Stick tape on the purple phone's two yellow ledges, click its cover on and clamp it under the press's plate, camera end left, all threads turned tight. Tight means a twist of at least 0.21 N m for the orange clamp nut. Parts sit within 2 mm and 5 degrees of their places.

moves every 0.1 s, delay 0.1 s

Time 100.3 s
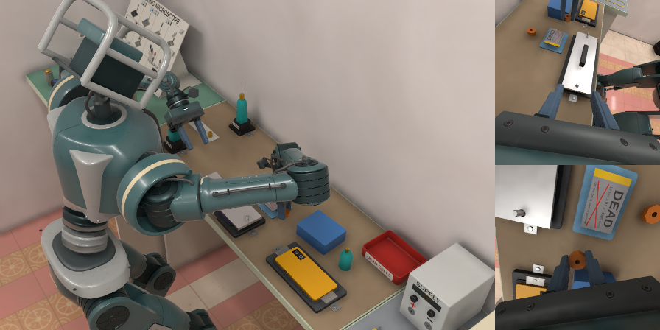C540 R526789545500600500538500593027e534700479 L467770598543567440424491436047e371736641

R485492499500468500500e499493499 L539509490503483520500
R485492498500467500500e499493498 L544510489503480522500
R486492498500467500500e499494499 L548511488504478522500
R486492498499467500500 L549511488505477521500
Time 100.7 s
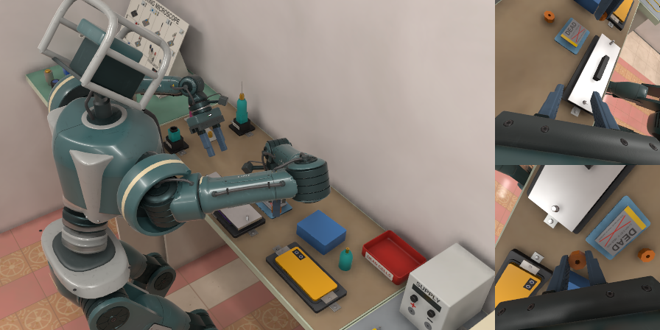C540 R520786545501600500492500600027e533697479 L485774593534581453448475419047e399743641

R485492498499467500500 L548510488506476520500
R484492499500467501500 L548510488506475519500
R485491499500467501500 L548511488507474518500
R486491498500467500500 L548510488509474516500
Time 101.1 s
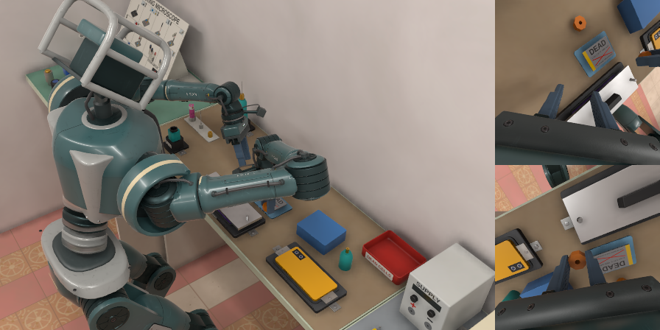C540 R513782544500600500446500584027e533696478 L505779588522593470487472405047e429741631

R485492498500467500500e498493503 L547510489509474514500
R485492498499467500500 L545509489509475512500
R485492498499467500500 L540508490509477511500
R487492499500469500500 L534506492508480508500
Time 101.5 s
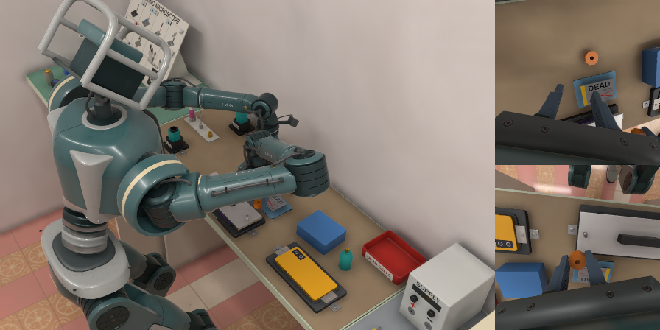C540 R507779543500600500413500548027e532694479 L525783583509599489527487405047e452735612

R488493499500473500500 L528506493506484506500
R489495499500477500500 L521505495505488504500
R491496499500481500500 L514504496503491503500
R494497499500486500500 L507502498
